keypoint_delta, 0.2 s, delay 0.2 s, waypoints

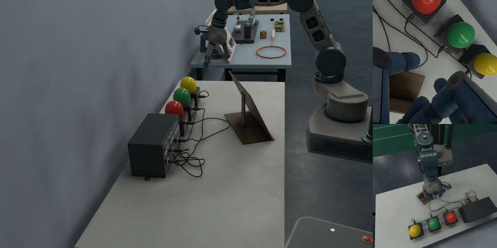R 59 539 1700, -29 95 9, 22 -3 97, 33, tips 0 -41 158, -24 0 99, 0 12 158, -21 0 125. Base. Camera 833, -3 44 90, 100 6 0

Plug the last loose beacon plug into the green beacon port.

R499500498499500496501500505i500500500m500500500r501500500 B500500501
